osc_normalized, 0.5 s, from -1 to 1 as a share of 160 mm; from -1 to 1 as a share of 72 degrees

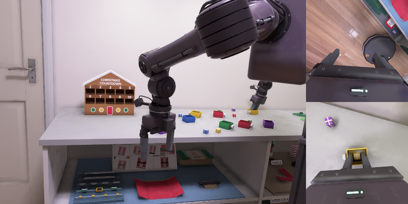R 374 -767 24, 29 -9 -95, -28 -96 1, 26. L 270 387 72, 0 0 -100, 0 -100 0, 110. Base. Camera -180 930 372, 65 -73 -20, -74 -67 6

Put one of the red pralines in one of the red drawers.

[-0.020, 0.026, 0.278, 0.004, 0.006, -0.008, 0.34, 0.000, 0.000, 0.000, 0.000, 0.000, 0.000, -1.00, 0.000, 0.000, 0.000]
